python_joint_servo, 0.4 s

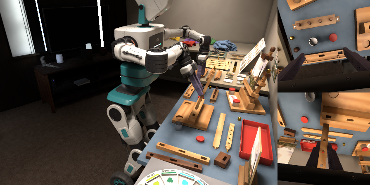R joints 93 34 -93 129 58 -90 95, 451 -97 204, 55 1 -84, -1 100 0, 23. L joints 81 73 -85 123 -94 88 -130, 366 318 137, 0 0 -100, 0 -100 0, 128. Torso joints 348. Base. Camera 616 -1109 669, -43 80 -43, 88 47 -1
right.servo_j([1.631, 0.597, -1.629, 2.260, 1.018, -1.570, 1.661])
right.gripper.move(0.023)
left.servo_j([1.411, 1.282, -1.479, 2.147, -1.643, 1.544, -2.277])
left.gripper.move(0.128)
torso.move(0.348)
base.move(0.000, 0.000, 0.000)

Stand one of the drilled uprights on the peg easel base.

right.servo_j([1.615, 0.572, -1.651, 2.273, 0.956, -1.581, 1.703])
right.gripper.move(0.000)
left.servo_j([1.410, 1.283, -1.479, 2.147, -1.643, 1.544, -2.278])
